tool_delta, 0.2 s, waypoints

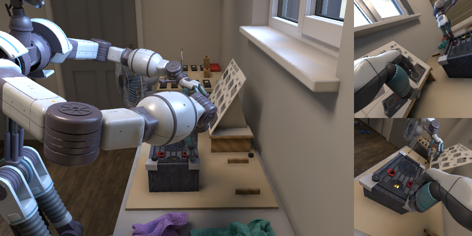R 40 580 1105, -1 100 1, 1 -1 100, 13, tips 21 41 153, 34 75 155, 9 75 154. L 92 554 1547, 31 88 -35, -57 47 67, 58, tips 22 -18 153, 34 -97 155, 9 -97 155. Base. Camera 1588, -1 37 93, 100 3 0

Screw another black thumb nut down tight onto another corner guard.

R501501500497498534487t502516495i498491497m500494497 L499500500500500500499t500500500i500500500 B500500500
